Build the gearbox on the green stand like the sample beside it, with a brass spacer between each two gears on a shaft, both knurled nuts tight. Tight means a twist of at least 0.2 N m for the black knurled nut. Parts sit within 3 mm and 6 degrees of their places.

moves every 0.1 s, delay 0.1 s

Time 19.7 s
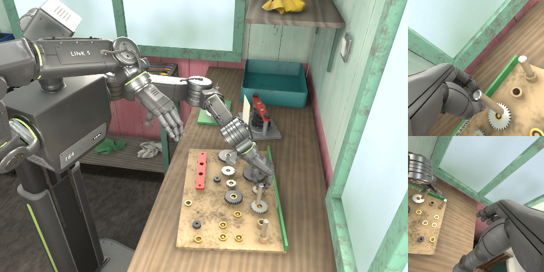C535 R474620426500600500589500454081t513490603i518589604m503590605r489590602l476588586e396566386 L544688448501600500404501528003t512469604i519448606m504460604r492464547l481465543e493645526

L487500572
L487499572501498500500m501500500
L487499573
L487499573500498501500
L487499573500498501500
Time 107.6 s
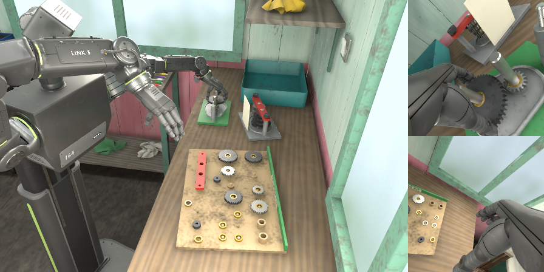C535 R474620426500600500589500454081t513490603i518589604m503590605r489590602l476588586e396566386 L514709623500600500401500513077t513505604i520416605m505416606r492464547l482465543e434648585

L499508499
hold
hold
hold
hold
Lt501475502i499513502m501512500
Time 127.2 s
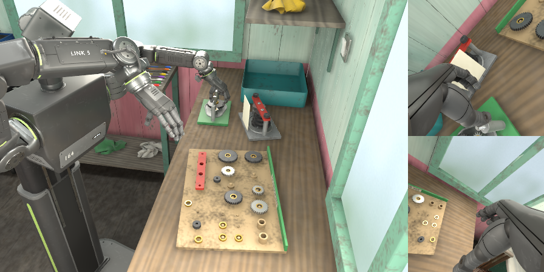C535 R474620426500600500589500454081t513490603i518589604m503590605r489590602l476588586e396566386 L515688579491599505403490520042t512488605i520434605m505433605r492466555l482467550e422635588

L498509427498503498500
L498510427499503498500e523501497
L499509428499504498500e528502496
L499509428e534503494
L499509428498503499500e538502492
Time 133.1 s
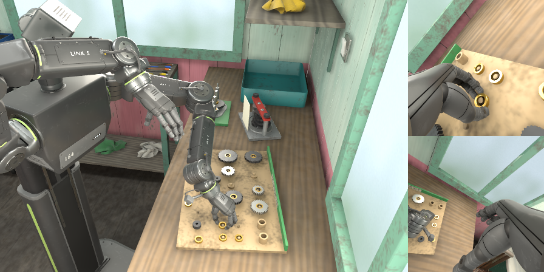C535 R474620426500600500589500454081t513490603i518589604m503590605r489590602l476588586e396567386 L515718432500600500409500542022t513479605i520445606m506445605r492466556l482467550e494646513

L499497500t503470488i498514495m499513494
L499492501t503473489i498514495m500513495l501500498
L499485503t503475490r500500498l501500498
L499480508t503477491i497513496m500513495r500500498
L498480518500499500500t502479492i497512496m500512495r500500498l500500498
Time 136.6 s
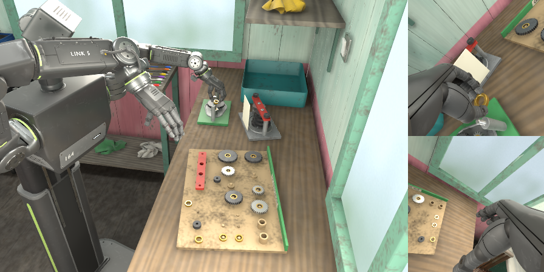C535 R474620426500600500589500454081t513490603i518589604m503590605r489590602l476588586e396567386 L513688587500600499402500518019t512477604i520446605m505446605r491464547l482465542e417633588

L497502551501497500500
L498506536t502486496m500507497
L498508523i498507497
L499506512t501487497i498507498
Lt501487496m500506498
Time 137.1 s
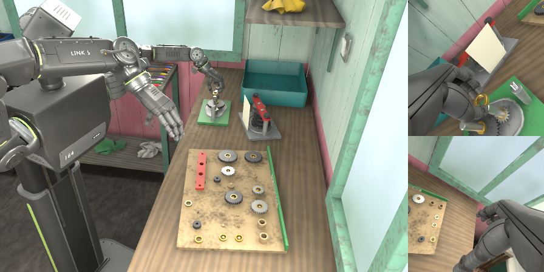C535 R474620426500600500589500454081t513490603i518589604m503590605r489590602l476588586e396566386 L513689607500600499401500514019t513477604i520446605m505446605r491464547l482465542e420637588

Lt501484496i499508498
Lt501484495m500507497
hold
Lt501486496
hold
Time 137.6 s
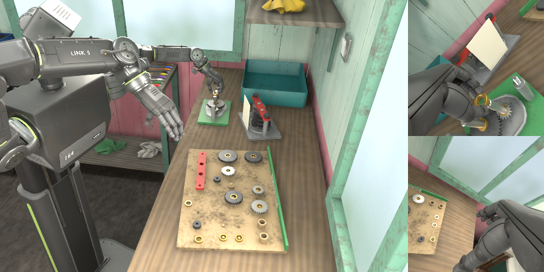C535 R474620426500600500589500454081t513490603i518589604m503590605r489590602l476588586e396566386 L513690608500600500401500514019t513477604i520446605m506446605r491464547l482465542e421637588

L498499499
L498499498
hold
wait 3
L498500499
L498502499m499506497
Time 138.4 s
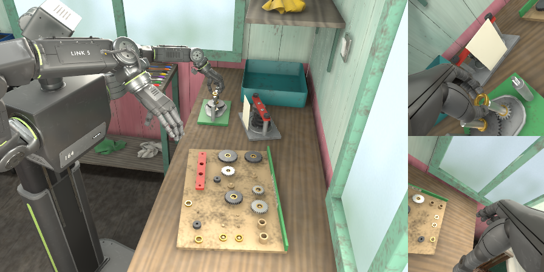C535 R474620426500600500589500454081t513490603i518589604m503590605r489590602l476588586e396566386 L512691608500600500401500514019t513477604i520446605m506446605r491464547l482465542e420637588

L498504499i498507498
L498504500
L498505500t501485496i499508498m500507498
L499505500t501484495i499509497
L499506499m501508497
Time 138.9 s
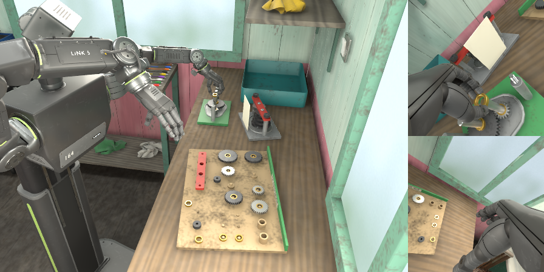C535 R474620426500600500589500454081t513490603i518589604m503590605r489590602l476588586e396566386 L512693608500600500401500514019t513477604i520446605m505446605r491464547l482465542e420638588

L499505499
Lt501485495m500507497
Lt501485496i498508498
hold
Lt501484495
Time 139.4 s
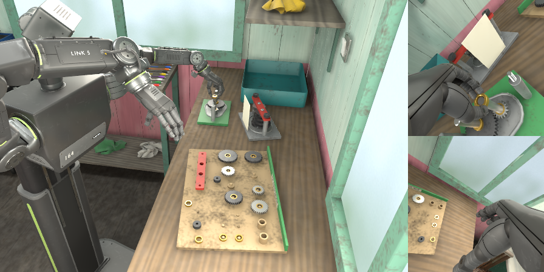C535 R474620426500600500589500454081t513490603i518589604m503590605r489590602l476588586e396566386 L512694608500600500401500514019t512477604i520446605m505446605r491464547l482465542e421638588

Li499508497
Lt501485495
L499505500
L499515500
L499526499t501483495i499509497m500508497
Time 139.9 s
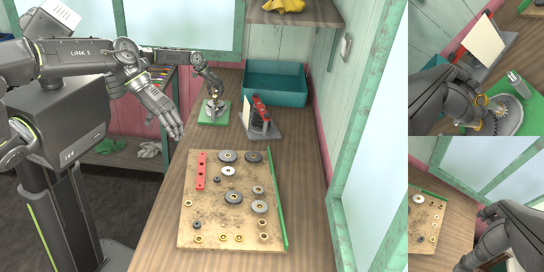C535 R474620426500600500589500454081t513490603i518589604m503590605r489590602l476588586e396566386 L512695608500600500401500514019t512477604i520446605m505446605r491464547l482465542e421638588

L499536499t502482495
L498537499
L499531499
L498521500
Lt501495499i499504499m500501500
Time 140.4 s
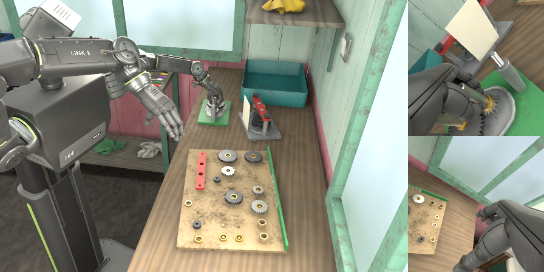C535 R474620426500600500589500454081t513490603i518589604m503590605r489590602l476588586e396566386 L512708608500600500401500514009t512471603i520449604m505450603r491464547l482465542e423642588

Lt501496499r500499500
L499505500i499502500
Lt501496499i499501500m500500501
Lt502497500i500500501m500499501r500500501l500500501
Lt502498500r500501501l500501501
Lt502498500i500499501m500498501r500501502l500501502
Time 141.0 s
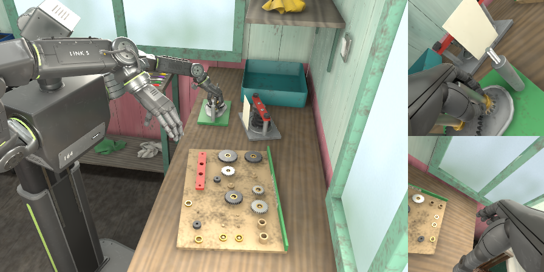C535 R473620425500600500589500454081t513490603i518589604m503590605r489590602l476588586e396566386 L512709607501600500401501514010t512473604i520450604m505450604r491464547l482465543e424643587

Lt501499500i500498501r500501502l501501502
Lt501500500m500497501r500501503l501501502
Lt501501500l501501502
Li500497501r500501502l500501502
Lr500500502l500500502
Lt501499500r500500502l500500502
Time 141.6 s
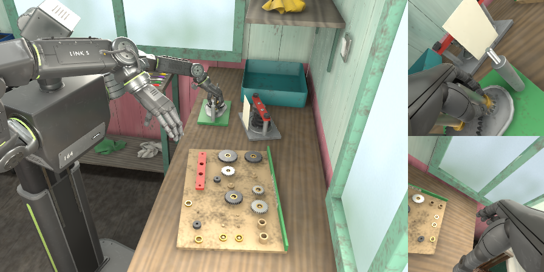C535 R474620425500600500589500454081t513490603i518589604m503590605r489590602l476588586e396566386 L513709607501600500401501514012t512475604i519451604m505450604r492466551l482467546e424643587

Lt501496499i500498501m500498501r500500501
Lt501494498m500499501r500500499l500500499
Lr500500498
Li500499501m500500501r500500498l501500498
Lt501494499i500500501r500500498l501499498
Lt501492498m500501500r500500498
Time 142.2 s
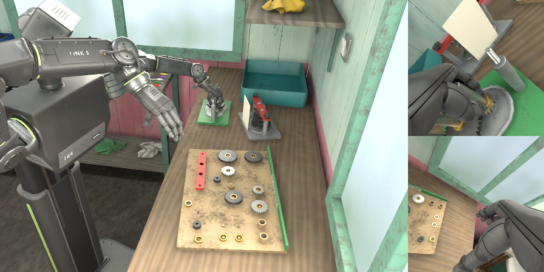C535 R474620425500600500589500454081t513490603i518589604m503590605r489590602l476588586e396566386 L513709607501600500401501514011t512473603i519451604m505450604r492466551l482467546e424643587

Lr500500498l500499498
Lt501494499r500499498
Lt501497499i500499501m500500501
Lt500498500m500499501r500499500
L498502501t500499500m500499500r500500501
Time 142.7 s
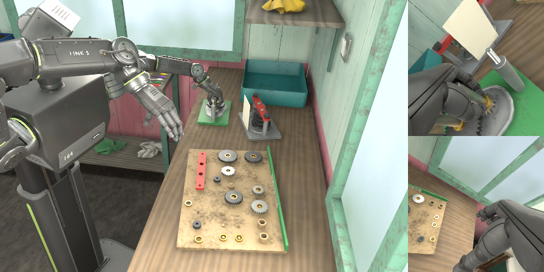C535 R474620425500600500589500454081t513490603i518589604m503590605r489590602l476588586e396566386 L513709607501600500401501514011t512474604i519451604m505450604r492465548l482466544e424643587

L498500501t500500499i500499500r500501501
L498499501t500500499i500498500m500498500
L498496501t500501500i500497500m500498500
L498488500t500502500i500496500m500497500
L498477499t500506501i500493501m500493501r500500501l500500501
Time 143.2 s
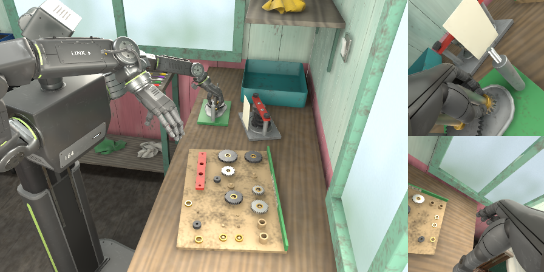C535 R474620426500600500589500454081t513490603i518589604m503590605r489590602l476588586e396566386 L512709608500600500401500514015t512475604i519449604m505448604r492466549l482466544e424643587

L498464499t501512501i500487501m500488501r500500502l500502502
L498455498t501516501i501483501m500483501l500501504
L499454493t501518500i501481500m500481500r500500502
L501458485t500519500i500482500m500481500l500500502
L503470473t500519499i500482500m500482500r500500502l500500501
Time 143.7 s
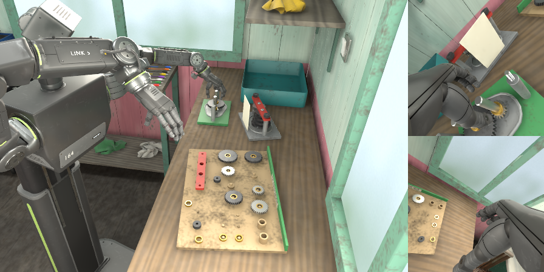C535 R474620426500600500589500454081t513490603i518589604m503590605r489590602l476588586e396566386 L512694607500600500401500514055t513494605i520427605m505426605r492466552l482467547e421638588

L504482461i500487499m500487500l500500501
L506491449r500500502l500500501e496493500
L507496440l500500501e501492501
L508499434499501500500r500500502l501500501
L508502431t500501500r500501502l501500501
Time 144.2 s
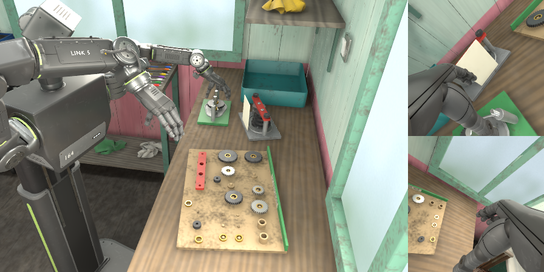C535 R474620426500600500589500454081t513490603i518589604m503590605r489590602l476588586e396566386 L515688592500600501401500514081t513510603i520411604m505411605r492466554l482467549e419633588

L508507430
L508512431499501500500
L508517432e527501498
L507521433e531505497
L507523433500501499500e536508495
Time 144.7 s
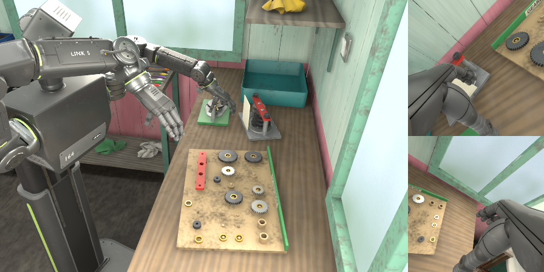C535 R474620426500600500589500454081t513490603i518589604m503590605r489590602l476588586e396567386 L519692562500600500401500515081t513511603i520411604m505411605r492467556l482467550e426630588

Re500500501 L507523433e540508492
L508523433
L508522435499501500500
L507521439499501500500
L506519446
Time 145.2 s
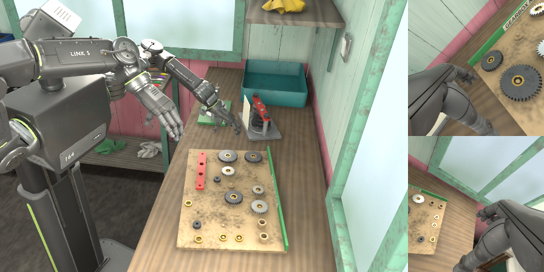C535 R474620426500600500589500454081t513490603i518589604m503590605r489590602l476588586e396567386 L523702535500600500401500516081t513511603i520411604m505411605r492467556l482467550e442633585

L504515457
L502511468
L501506481
hold
hold
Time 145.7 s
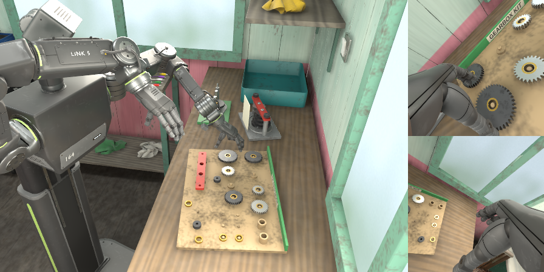C535 R474620426500600500589500454081t513490603i518589604m503590605r489590602l476588586e395567386 L524708520500600500401500517081t513511603i520411604m505411605r492467556l482467550e456635579

hold
hold
L498506499
L497513499
L497519499
L497520499
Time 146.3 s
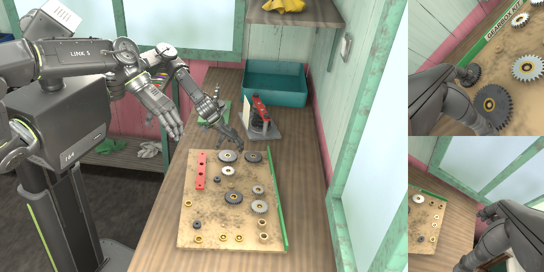C535 R474620426500600500589500454081t513490603i518589604m503590605r489590602l476588586e396567386 L524710520500600500401500517081t513511603i520411604m505411605r492467556l482467550e457635578

L497519499
L498515499
L498510499
hold
hold
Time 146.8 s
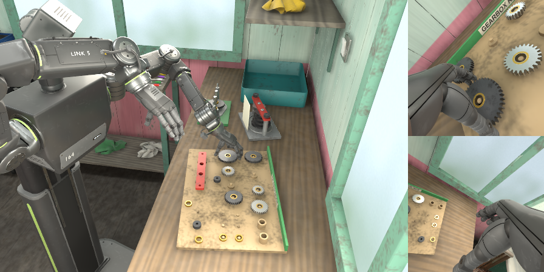C535 R474620426500600500589500454081t513490603i518589604m503590605r489590602l476588586e395567386 L524717520500600500401500517081t513511603i520411604m505411605r492467556l482467550e460636576

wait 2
Lt500494501i500509501m500505500
Lt500488501i500513501m500511500
Lt500487501i500507500m500512500
Lt500494501i499500500m500499500
Lt501486503i499509502m500504501r500499498l500500499
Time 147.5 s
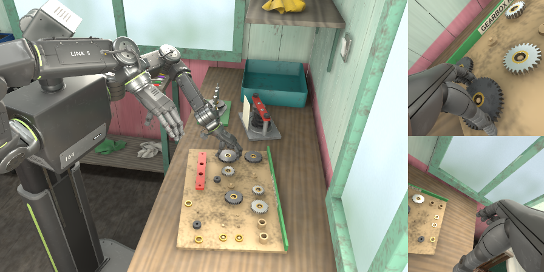C535 R474620426500600500589500454081t513490603i518589604m503590605r489590602l476588586e395567386 L524717520500600500401500517074t512506604i520419605m505418605r492467556l482467550e460637576

Lt501470501i499519501m500515499r500500497l500500498
L499498500t502458497i498526500m500523497
Lt502458497i498525500m500520498r500500498l500500498
Lt503456495i498527498m500522497r500500498l501500498
Lr500500498
